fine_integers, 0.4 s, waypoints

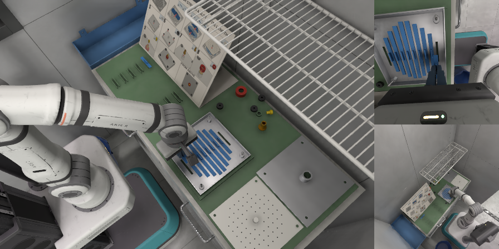R 371 -141 79, 0 1 -100, -100 0 0, 3. Base. Camera 262 -434 868, 21 41 -89, 80 -60 -9
37116,-14091,7890,-22174,22087,114,277,0,0,0

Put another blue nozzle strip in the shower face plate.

36582,-15204,5339,-22241,22125,56,0,-2,1,1
